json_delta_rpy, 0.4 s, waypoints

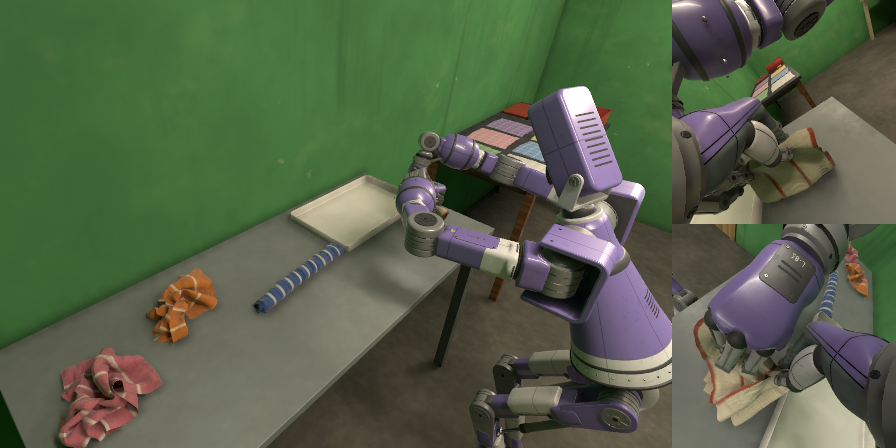R 615 -115 963, 0 -26 -97, 0 97 -26, 0, tips 15 36 125, 22 49 125, 4 50 126, -13 47 122. L 532 -123 962, 0 -26 -97, -1 97 -26, 0, tips 15 -37 125, 22 -50 126, 5 -50 126, -13 -47 121. Base. Camera 20 1061 1702, 53 -64 -56, -75 -66 5

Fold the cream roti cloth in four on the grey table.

{"right": {"position": {"x": 0.2, "y": 18.9, "z": -5.6}, "rotation": {"roll": 0.0, "pitch": 0.0, "yaw": -0.1}, "thumb": {"thumb_x": 4.3, "thumb_y": 34.3, "thumb_z": -16.7}, "index": {"index_x": -3.3, "index_y": -20.3, "index_z": -10.3}, "middle": {"middle_x": 0.4, "middle_y": -9.8, "middle_z": -5.5}, "ring": {"ring_x": 0.0, "ring_y": 0.7, "ring_z": -0.1}}, "left": {"position": {"x": 0.1, "y": 19.5, "z": -5.5}, "rotation": {"roll": 0.0, "pitch": 0.0, "yaw": -0.1}, "thumb": {"thumb_x": 4.6, "thumb_y": -33.9, "thumb_z": -16.6}, "index": {"index_x": -2.6, "index_y": 18.8, "index_z": -8.8}, "middle": {"middle_x": -0.2, "middle_y": 9.9, "middle_z": -5.4}, "ring": {"ring_x": 0.1, "ring_y": -0.2, "ring_z": -0.1}}}
